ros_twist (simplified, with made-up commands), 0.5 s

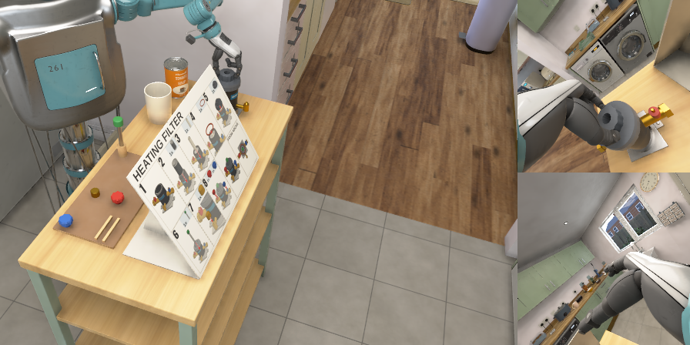R 415 -379 526, 66 75 -6, 75 -65 14, 96, tips 15 -12 123, 21 106 124, 4 106 125. L 381 431 164, 0 0 -100, -71 -70 0, 31, tips 15 -14 124, 15 -75 125, 6 -44 74. Base. Camera 1568 -367 1126, -55 45 -70, 57 82 8

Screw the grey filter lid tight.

right_twist: {linear: {x: 0.000, y: 0.000, z: 0.000}, angular: {x: 0.00, y: 0.00, z: 0.00}}
right_gripper: {position: 0.096}
right_thumb: {thumb_x: 0.000, thumb_y: 0.000, thumb_z: 0.000}
right_index: {index_x: 0.000, index_y: 0.000, index_z: 0.000}
right_middle: {middle_x: 0.000, middle_y: 0.000, middle_z: 0.000}
left_twist: {linear: {x: 0.000, y: 0.000, z: -0.001}, angular: {x: 0.01, y: 0.01, z: -0.66}}
left_gripper: {position: 0.012}
left_thumb: {thumb_x: 0.007, thumb_y: -0.079, thumb_z: -0.028}
left_index: {index_x: 0.012, index_y: 0.074, index_z: -0.032}
left_middle: {middle_x: 0.000, middle_y: 0.000, middle_z: -0.008}
cmd_vel: {linear: {x: 0.000, y: 0.000}, angular: {z: 0.000}}
